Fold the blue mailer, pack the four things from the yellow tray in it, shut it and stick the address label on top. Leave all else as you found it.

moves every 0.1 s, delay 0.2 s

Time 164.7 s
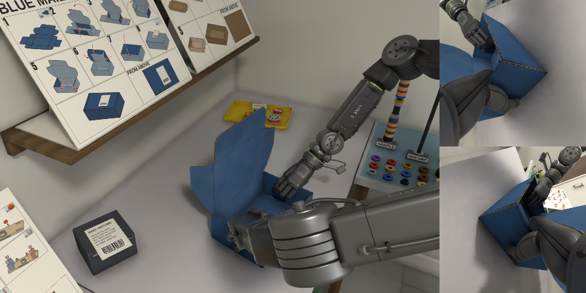C533 R554680463469592525436500423012t513535601i518559604m504560603r490561601l477568592e625582486 L514684414460591513451491413009t512465604i517446604m503440605r490444602l477436592e532593335

Rt500488502i500507501m500507501r500506500l500505500
Rt500481502i500505500r500504501l500502500 Lr500502499
Rt500480503i500502500m500502501r500502501l500501500
Rt500489502i500499500r500499500
Rm500498500r500498500l500498500
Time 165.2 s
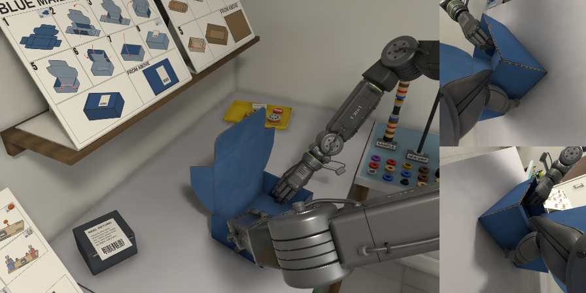C533 R554681462469592525436500423034t513520603i518567605m504568605r490568602l477573592e625583486 L514684414461591513451491413009t512465604i517446604m503440605r490444602l477436592e532593335

Rt499500500r500499500l499498500
Rm500499500l500496500
Rl499498500
Rl500498500
R501500501l500498500
Rt500499500 Lr500501500
hold
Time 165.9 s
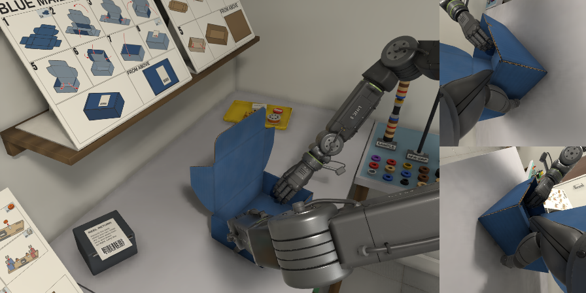C533 R554681462469592525436500423039t512514604i518565605m504566605r490566602l477569592e625583486 L514684414461591513451491414009t512465604i517446604m503440605r490444602l477436592e532593335

R501500500
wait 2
R501500499501500501500t500504500i500495500m500496500r500496500l500497500
Rt500510500i500490500m500490500r500490500l500492500
Rt500512500i500489500m500488500r500488500l500490500
Rt501504500i500498500m500499500r500494500
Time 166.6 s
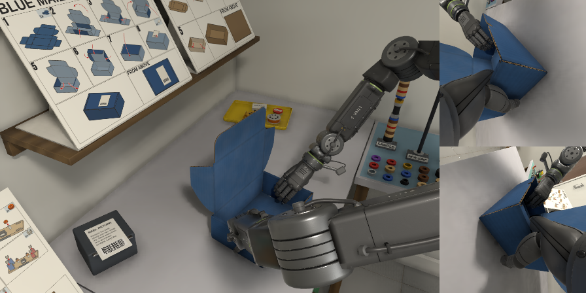C533 R554681463468591526436500423032t512517604i518561605m504562605r490562602l477564592e625583486 L514684414461591513451491414009t512465604i517446604m503440605r490443602l477436592e532593335

Rt502516496i500491498m500496499r500496500l500494500
Rt500502500i500497500m500497500l500497500
Rt500508498i500494499m500496499r500495500l500495500
Rt501516493i499489496m500495498
Rt503525488i499485494m500493497r500495498
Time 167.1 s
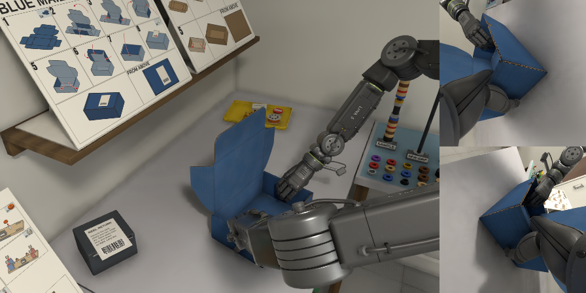C533 R554681463468591526436500423012t513529603i518553605m504554605r490554602l477555592e625582486 L514684414461591513451491413009t512465604i517446604m503440605r490443602l477436592e532593335

Rt502515493i499488495m500495498r500495498
Rt501509497i500490497m500495499r500496499l500497499
R501500500500500500500t500503499i500493498m500497499r500498499
Rt500501500i500495499m500498500
Rt500499500i500497499m500499500r501498500l500499500
Rt500499500r501500500
R501505501t500501500r500499500
R501510501i500496499l501499500
R501515501500500500500
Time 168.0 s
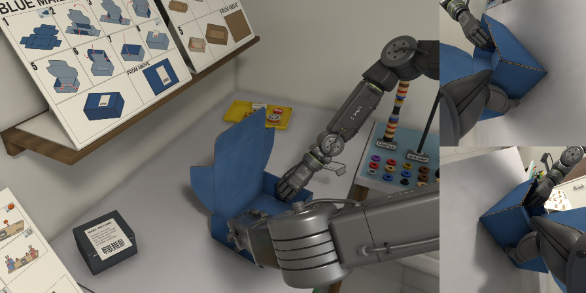C533 R554681462468591526437500423007t513532602i517552605m503552605r490553602l476552592e625583485 L514684414461591513451491413009t512465604i517446604m503440605r490443602l477436592e532592335

R502517501t501503499
Rm500498500r500499500
Rt501503499i500496499l500499500
R503513502r500499500
hold
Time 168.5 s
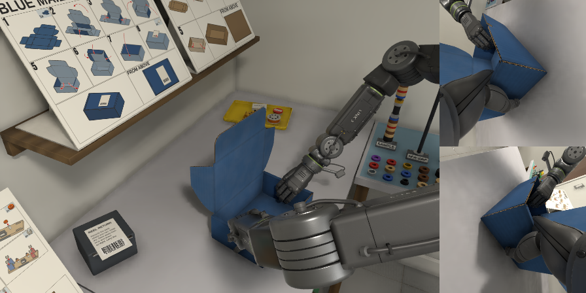C533 R554683462469592525436500423007t513531603i517550604m503551605r489552602l477551592e626586485 L514684414460591513451491413009t512465603i517446605m503440605r489443603l477436592e532593335

Rr500499500l500499500
Rr500499500
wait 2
R503509502t500502500i500498500 L501503499t501497499r500501500
R503506502t500501500i500501500 L501501499t500501500r500501500
R503503502t500499500m500501500r500501500l500501500 L501500500i500499500m500499500r500499500l500499500
R503499502499499501500t500498500i500502500m500502500r500502500l500502500 L501495499500500499500t500502500i500498500m500498500r500498500l500498500
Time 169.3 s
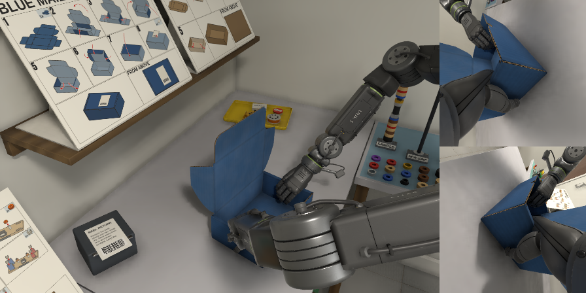C533 R554683462470592525436500423007t512531603i517550605m503551605r489551602l477550592e626586485 L515684413460591513451491413009t512465603i517446605m503440605r489443603l477436592e532593335

R503485501491500499500t500497500i500502500m500503500r500503500l500503500 L500475498502498491500t500502500i500497500m500497500r500497500l500497500
R503468503481501496500t500497500i500503500m500503500r500503500l500504500 L498452496506497480500t500503500i500497500m500496500r500497500l500496500
R505452506474503494500t500490501i500508500m500509500r500509500l500508500 L496436488509494472500t500514501i500491500m500492500r500494499l500492500e502494458
R510444509471504493500t500484501i500514500m500514500r500511500l499515500 L493431478510491468500t500521501i500485500m500487500r500487499l500488499
R517445514473506494500t500480501i500518500m500518500r500516500l498519499 L488438464509486468500t500524500i501482500m500484500r501485499l500487497
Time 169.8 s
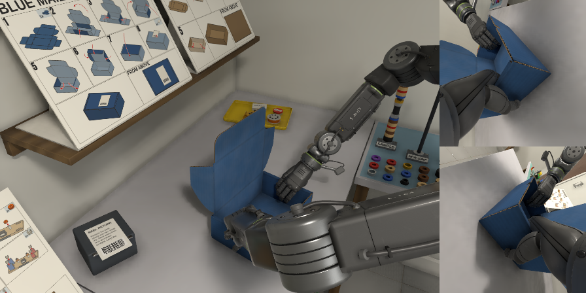C533 R554679462473595515436494424014t512527603i518554605m503555605r489555602l477555592e635589489 L514677413470595513453497412017t512469604i517442605m503436605r489439603l477432592e532591327

R524451520476509496500t500483500i500515500m500515500r501513500l499518497 L483448452508482468500t501518500m500488500r501483498l500491497
R530460530482513498500i500509500r500511499l501510498 L480458441506479469500i501495500m500495500r500494500l500496498
R535468540488516500500l501503499 L480465436504477471500i500501500m500501500r499501500l499500500
R534477550493519501500m500501500l501499501 L485475449503482478500t500502500m500503500l500502501
R529484558496520501500i500501500r500501500 L491485469i500501500m500504500l500503502
